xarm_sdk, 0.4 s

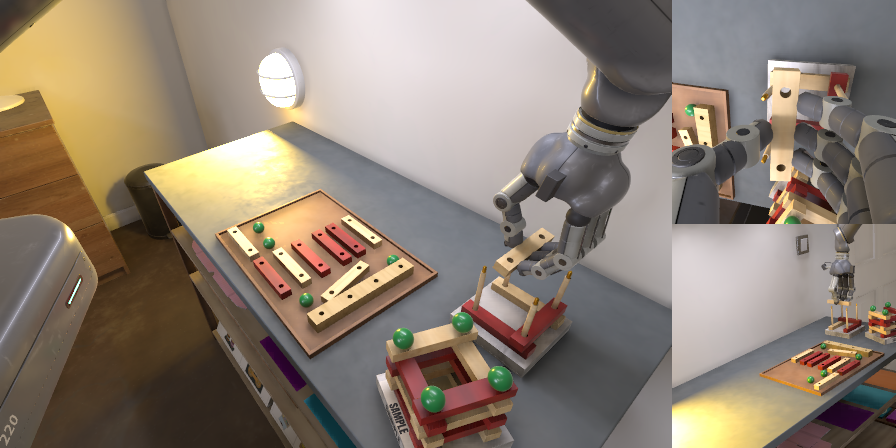R 699 167 161, -8 17 -98, 42 -89 -19, 17, tips 0 -22 176, 30 19 178, 0 19 178, -30 19 178. Base. Camera 366 -195 531, 12 79 -60, 98 -20 -6
arm.set_servo_cartesian([699.4, 167.0, 161.1, -169.2, -0.2, 25.5])
arm.set_gripper_position(95)
arm.move_thumb(0.0, -21.7, 175.9)
arm.move_index(30.3, 18.8, 178.1)
arm.move_middle(0.0, 18.7, 178.4)
arm.move_ring(-30.3, 18.6, 178.2)
base.move(0.0, 0.0, 0.0)

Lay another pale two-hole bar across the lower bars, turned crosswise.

arm.set_servo_cartesian([677.4, 178.3, 160.0, -169.2, -0.2, 25.5])
arm.set_gripper_position(15)
arm.move_thumb(0.0, -9.9, 171.7)
arm.move_index(30.3, 12.2, 176.1)
arm.move_middle(0.0, 12.4, 175.9)
arm.move_ring(-30.3, 12.4, 175.9)
